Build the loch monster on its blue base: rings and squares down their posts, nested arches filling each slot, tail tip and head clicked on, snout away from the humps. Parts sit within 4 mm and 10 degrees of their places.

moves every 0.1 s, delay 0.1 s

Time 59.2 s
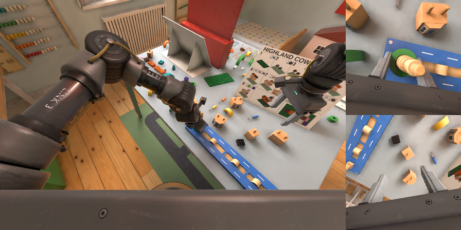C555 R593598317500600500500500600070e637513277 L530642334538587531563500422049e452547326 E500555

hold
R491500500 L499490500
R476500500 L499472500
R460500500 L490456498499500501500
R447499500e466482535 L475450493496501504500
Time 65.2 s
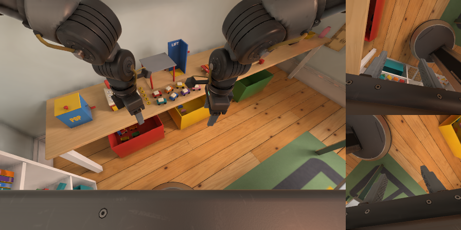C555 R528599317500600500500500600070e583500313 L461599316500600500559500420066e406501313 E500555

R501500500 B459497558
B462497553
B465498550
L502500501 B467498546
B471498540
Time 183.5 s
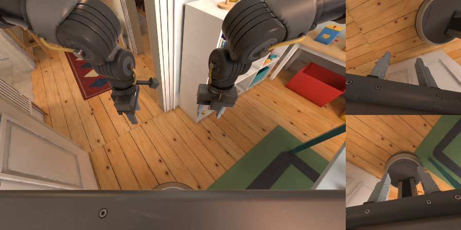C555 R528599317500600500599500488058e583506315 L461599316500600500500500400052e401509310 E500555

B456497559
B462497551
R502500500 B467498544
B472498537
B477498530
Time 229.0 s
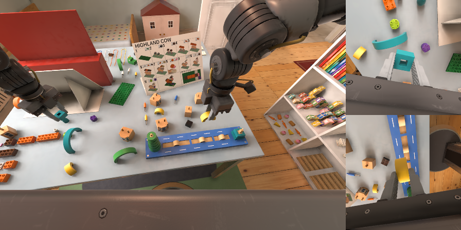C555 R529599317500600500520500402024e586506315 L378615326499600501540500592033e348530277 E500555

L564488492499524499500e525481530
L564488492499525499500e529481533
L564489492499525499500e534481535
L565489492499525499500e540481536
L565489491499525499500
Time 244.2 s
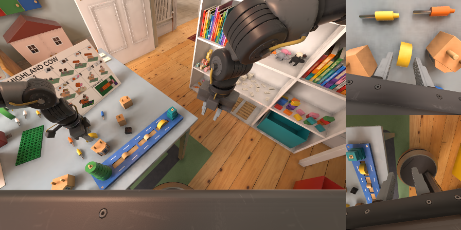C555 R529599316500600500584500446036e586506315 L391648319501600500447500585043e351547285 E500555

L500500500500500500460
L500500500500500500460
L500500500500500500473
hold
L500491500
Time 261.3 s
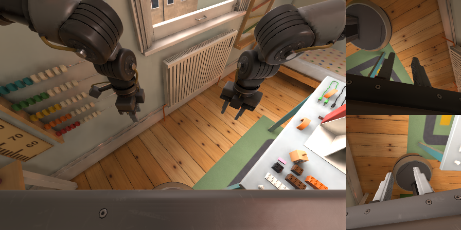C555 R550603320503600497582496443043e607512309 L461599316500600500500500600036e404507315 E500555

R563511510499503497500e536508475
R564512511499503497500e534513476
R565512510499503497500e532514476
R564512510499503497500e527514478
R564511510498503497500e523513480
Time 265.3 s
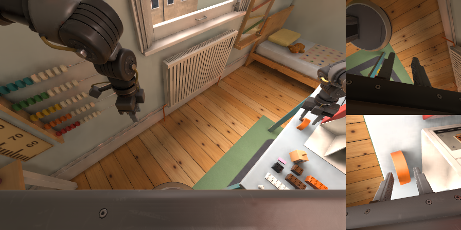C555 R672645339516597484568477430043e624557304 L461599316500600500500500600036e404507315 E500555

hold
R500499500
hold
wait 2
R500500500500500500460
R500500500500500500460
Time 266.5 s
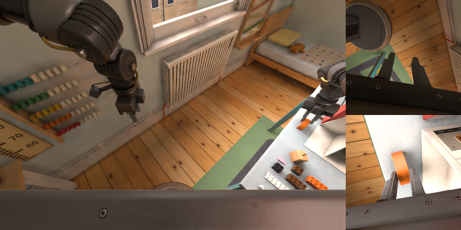C555 R672644339516597484568477430025e624557304 L462599316500600500500500600036e404507315 E500555

R500476500
R500459500
R497445499
R487446496500497501500
R472455495500490502500
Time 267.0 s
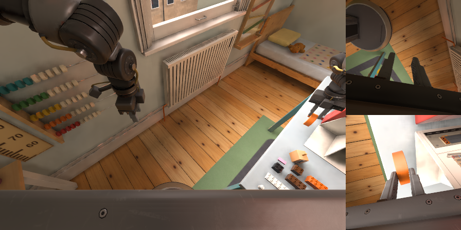C555 R672630339516597484568477430024e627546301 L461599316500600500500500600036e404507315 E500555

R458468493500483502500
R447479493501478502500
R441488492501476502500e515481472
R438492491501475503500e509485481
R437493491501476504500e504488489
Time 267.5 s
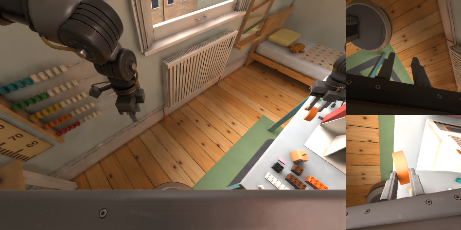C555 R654615337518598490583480449024e638530285 L461599316500600500500500600036e404507315 E500555

R436492490500476504500e501490494
R437493490500476504500e495485501
R437493490500476504500e491483506
R436492490499475504500e488483510
R435492490499475504500
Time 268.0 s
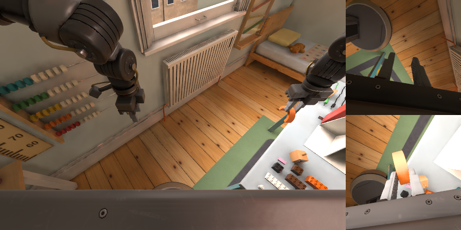C555 R619611332515599500599485492024e637522283 L461599316500600500500500600036e404507315 E500555

R435492490499475504500
R436493490498476504500
R436493490498476503500e473485525
R435493490498476503500e468483527
R435493489498475503500e465484527
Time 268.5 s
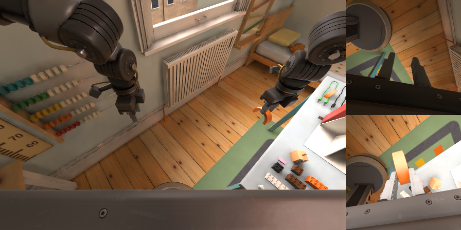C555 R588606327510599504593490534024e627515292 L461599316500600500500500600036e404507315 E500555

R435493489497475503500e462485527
R436493489497475503500e458486527
R436492489497476503500e455487526
R435492489497476503500e452488524
R437493489497476503500e451490521
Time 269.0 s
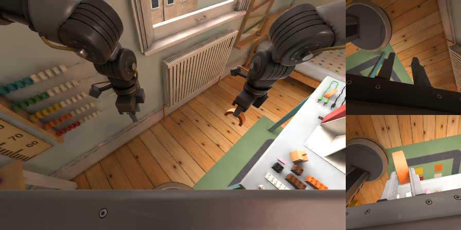C555 R556602322504600504570494571024e607507306 L461599316500600500500500600036e404507315 E500555

R442493489497477502500
R452494491497481502500
R466496493498487501500
R483498497499494501500
hold
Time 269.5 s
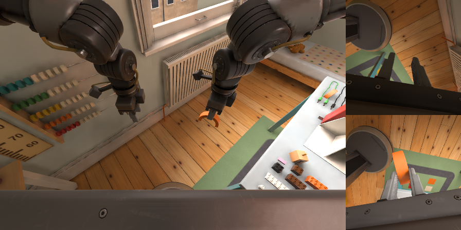C555 R531599317501600500543499590024e586503314 L462599316500600500500500600036e405507315 E500555

R501500500
hold
hold
R499500500
hold
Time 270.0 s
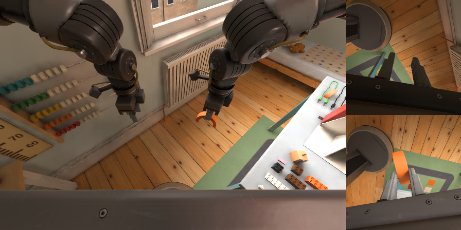C555 R528599317500600500540500591024e584503314 L461599316500600500500500600036e404507315 E500555

R499500499
R500500499
hold
hold
B499500502
B494500510
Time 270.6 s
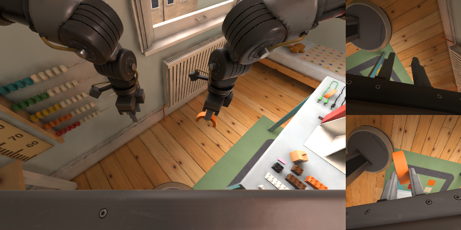C555 R528599316500600500540500591024e584503314 L461599316500600500500500600036e404507315 E500555

B487500523
B479499537
L498499497 B472499549
R497499498 L497499497 B466498557
B462498565
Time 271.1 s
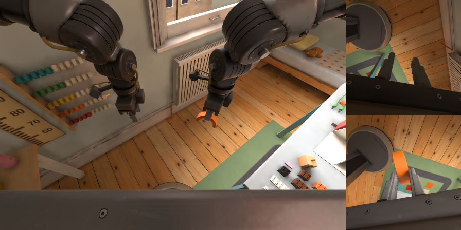C555 R528599316500600500540500591024e584503314 L461599316500600499499501600036e404507315 E500555

B458497573
B456497576
B455497577
B456497574
R501500500500499500500 B458497572
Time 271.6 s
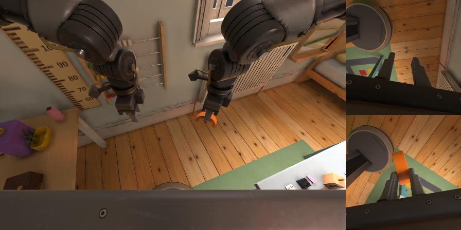C555 R528599317500600500540500591024e584504315 L461599316500600500500500600036e405507315 E500555

B462498565
B468498554
R502500501 B473499545
B481499533
B488499520
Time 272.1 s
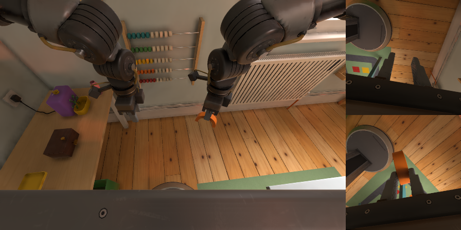C555 R528599317501600500540500592024e584503315 L461599316500600500500500600036e404507316 E500555

L502500502
R502501502500501501500 L502501502 B495500501
B489500501
R501500498500500500500 B480500502
B472499502
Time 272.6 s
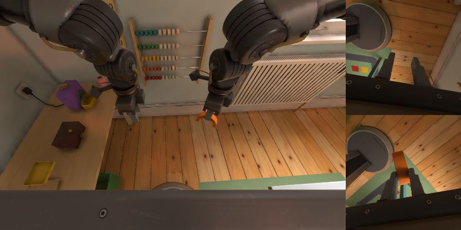C555 R528599316499600500541501591024e585503313 L461599316500600499500501600036e404507314 E500555

B466500502
B459500500
R501500501 B452500501
B447500503
B442500504
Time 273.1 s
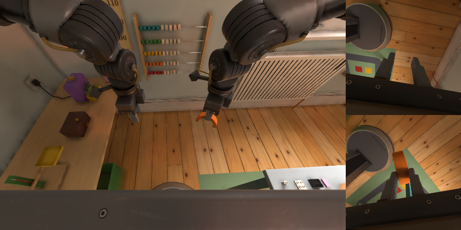C555 R528599316500600500540500592024e584503311 L462599316500600499500501600036e404507312 E500555

B438499504
B433499505
B430499504
B428500503
B427500504
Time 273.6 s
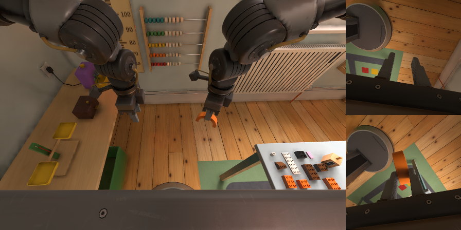C555 R528599316500600500540500592024e585503314 L462599316500600500500500600036e405507315 E500555

B428500505
B427499506
B428499505
B431500504
B433500503
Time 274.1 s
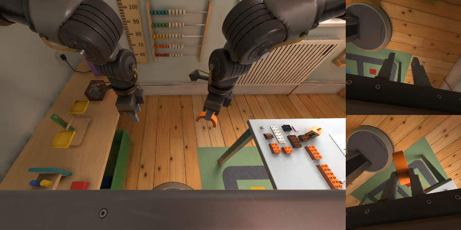C555 R528599316500600500540500592024e585503314 L462599316500600500500500600036e405507315 E500555

B437500505
B442500505
B446500504
L500500501 B452500504
B457500503
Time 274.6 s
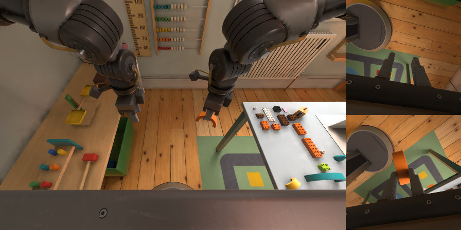C555 R528599317500600500540500592024e584504312 L461599316500600500500500600036e404507313 E500555

B464500502
B471500502
B479500502
B487500501
B495500501
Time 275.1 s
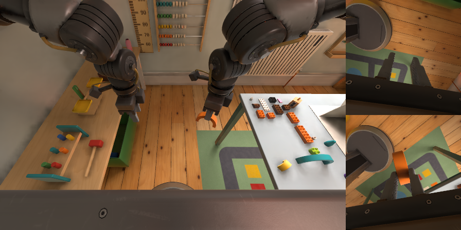C555 R528599317500600500540500592024e584504315 L462599316500600500500500600036e404507316 E500555

B499500499
B500500494
B500500487
B500500481
B500500475
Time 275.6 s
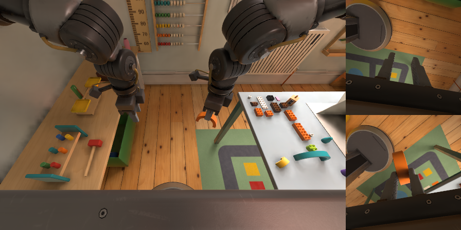C555 R528599316500600500540500592024e585503313 L462599316500600500500500600036e405507315 E500555

R501500500 B500500469
B500500464
L501500500 B500500459
R501500499 B500500453
B500500448
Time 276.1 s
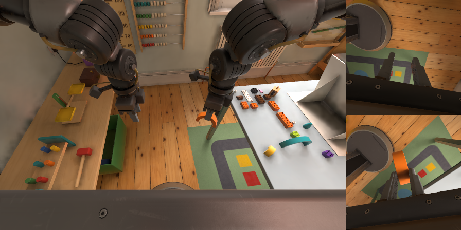C555 R528599316500600500540500592024e585503314 L462599316500600500500500600036e405507315 E500555

B500500444
B500500439
B500500435
B500500431
L501500500 B500500427
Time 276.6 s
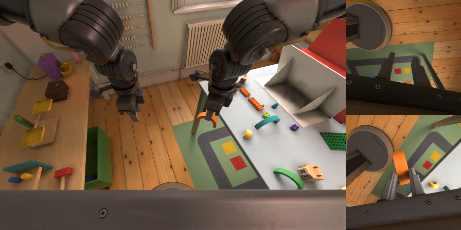C555 R529599316500600500540500592024e585504314 L462599316500600500500500600036e405507315 E500555

R501500499500501500500 B500500425
B500500421
B500500419
R500499500 B500500417
B500500415
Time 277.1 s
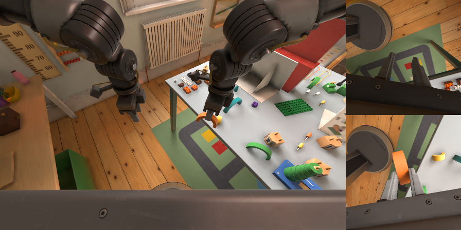C555 R529599316500600500541500591024e585504314 L462599316500600500500500600036e405507315 E500555

B500500413
B500500412
R501500499 B500500413
B500500411
B500500412
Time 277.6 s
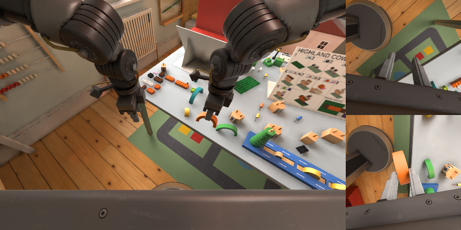C555 R529599316500600500541500591024e588504311 L462599316500600500500500600036e408507318 E500555

B500500413
B500500414
B500500415
B500500418
B500500421
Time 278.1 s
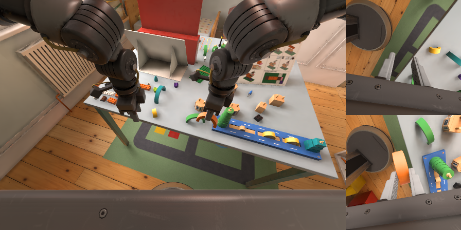C555 R529599316500600500541500591024e585504314 L462599316500600500500500600036e405507315 E500555

B500500423
B500500426
B500500430
B500500432
B500500436
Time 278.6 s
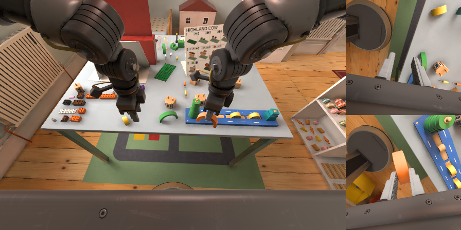C555 R529599316500600500541500591024e585504314 L462599316500600500500500600036e405507315 E500555

B500500440
R499500500 B500500446
B500500451
B500500456
B500500460
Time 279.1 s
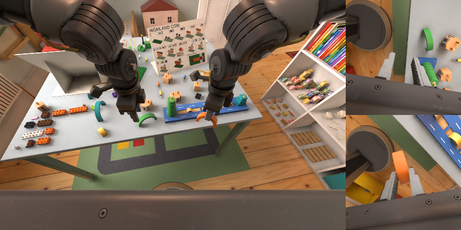C555 R529599316500600500541500591024e586504313 L462599316500600500500500600036e406507317 E500555

B500500466
L499499500 B500500472
R499499500 B500500478
B500500484
R498499500500499500500 L499500499 B500500489
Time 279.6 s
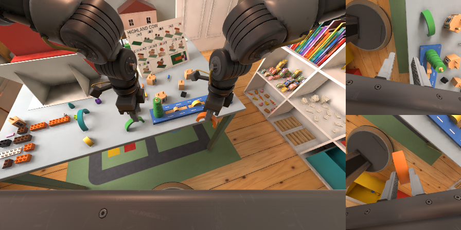C555 R528599316500600500541500591024e585504314 L462599316500600500500500600036e405507316 E500555

R499500500
hold
hold
hold
L483506499500504500507
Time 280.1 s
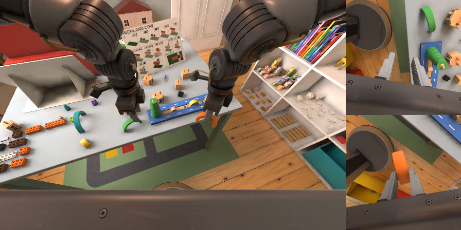C555 R528599316500600500540500592024e584504314 L462599316500600500500500600036e404507315 E500555

L465513498500509500500
L448520496500512500500
L440523496500514500500
L437524496500515500500e442524477
L437523496500515500500e442523470
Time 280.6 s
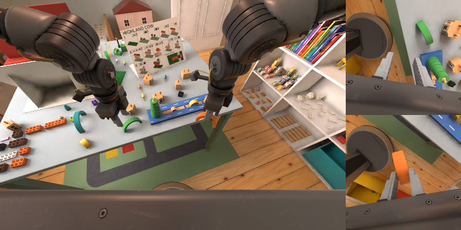C555 R528599316500600500540500592024e585504314 L443606315500600500515500599043e387514311 E500555

L438523495500515500500e444524465
L438524496501516500500e447526461
L437524496501516501500
L437524496500516501500
L439525496500516501500
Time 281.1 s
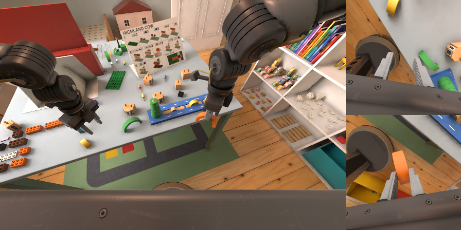C555 R528599316500600500540500592024e585504314 L411618313501600500541500591043e359527292 E500555

L442528496500516500500
L458530497501511500500
L475530499501505501500
R501500500 L490520500
L498507501
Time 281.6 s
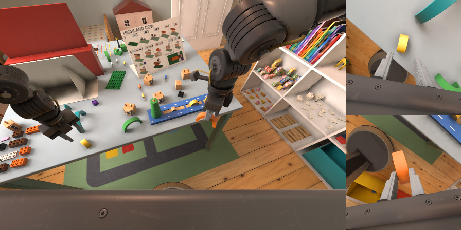C555 R528599316500600500540500592024e585504315 L387633311501600500559500580043e346540275 E500555

hold
hold
hold
L501514499e502504504
L502529498500501500500e502514506
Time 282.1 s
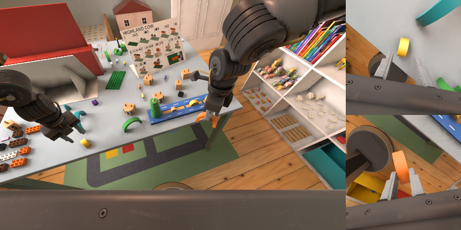C555 R528599316500600500540500592024e585504314 L386635311500600500559500580043e345541275 E500555

L502534498e501520506
L501530499
L500518499
L500507499
hold
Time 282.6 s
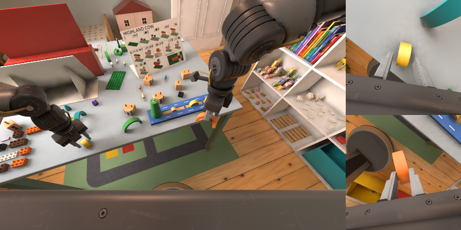C555 R528600316500600500540500592024e585504315 L387649311500600500560500580043e347548278 E500555

hold
hold
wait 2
L499500500
hold
hold
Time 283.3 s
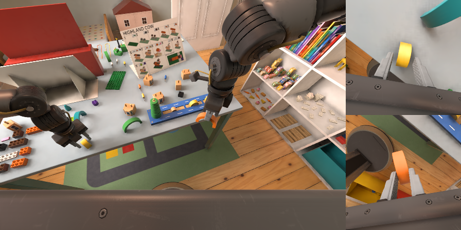C555 R528599316500600500540500592024e585504315 L387649311500600500560500580043e346548278 E500555

hold
L500500500500500500460
L500500500500500500460
L500500500500500500460
L500500500500500500464
hold
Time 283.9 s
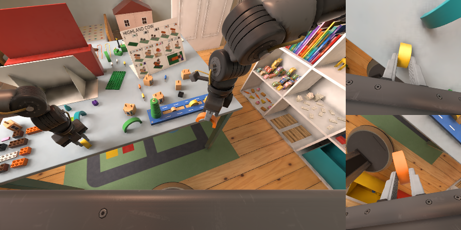C555 R528599316500600500540500592024e584504315 L387649311500600500560500580024e346549278 E500555

hold
R507500500 L500491500
R520500500500501500500 L500475500
R535500500500502500500 L502458500
R548500500500503500500 L505445500
